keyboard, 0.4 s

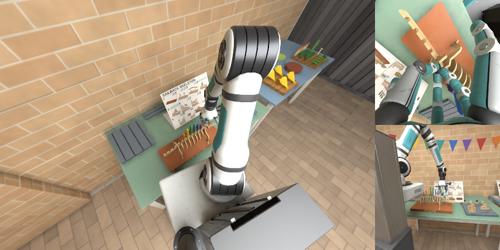R 131 733 517, 2 100 -1, -82 1 -58, 4, tips 0 -8 146, 89 -28 145, 6 8 146, -6 9 146, -89 -29 145. Base. Camera 913, 0 83 56, 100 0 0

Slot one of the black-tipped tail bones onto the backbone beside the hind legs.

> d1 f10 x4 thumb -1 -1 1 middle 0 0 -1 ring 1 0 0
